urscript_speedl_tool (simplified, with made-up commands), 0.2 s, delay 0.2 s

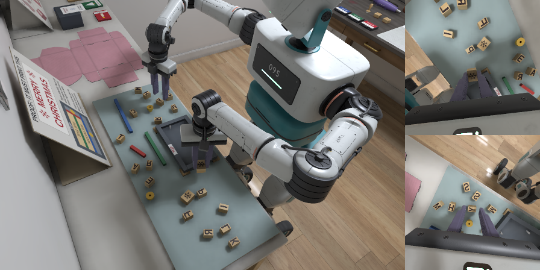R -116 762 870, 0 100 0, 81 0 -59, 40. L 46 748 528, 1 100 0, -99 1 -12, 27. Base. Camera 1626, 5 75 65, 100 -7 0

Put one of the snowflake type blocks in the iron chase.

right: speedl(in_tool([0.000, 0.000, 0.000, 0.00, 0.00, 0.00]), a=5)
right: rq_move(176)
left: speedl(in_tool([-0.080, 0.025, 0.003, 0.02, 0.01, -0.49]), a=5)
left: rq_move(208)
set_base([0.000, 0.000, 0.00])
